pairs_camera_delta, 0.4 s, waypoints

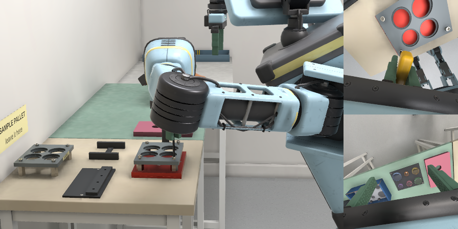R 157 -224 1812, 2 96 26, -22 26 -94, 110. L 5 49 1334, 2 96 27, 72 -20 66, 15. Base. Camera 511, -2 -96 -26

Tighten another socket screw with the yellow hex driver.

R: position x=+0 y=+0 z=+0 | L: position x=+0 y=-5 z=-2 rotation rx=+0.3 ry=+20.2 rz=+5.9 grip=-15 | base forward=+0 left=+0 turn_left=+0.0
